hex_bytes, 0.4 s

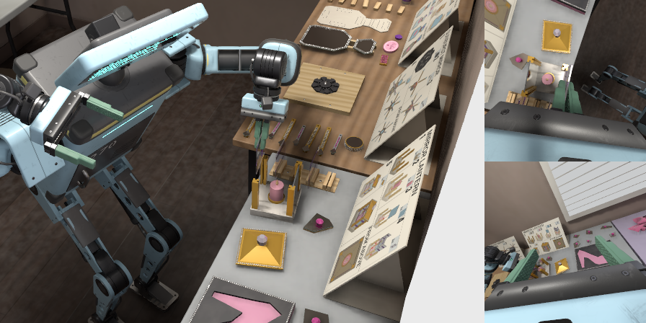R -265 716 839, 91 32 -25, -31 17 -93, 110. L 44 982 1128, -11 93 -36, -96 -1 27, 4. Base. Camera 1196, 0 68 73, 100 0 0

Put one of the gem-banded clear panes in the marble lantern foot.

8008008008008008000007BE8068EA7EE7EA7F7FF1800800800
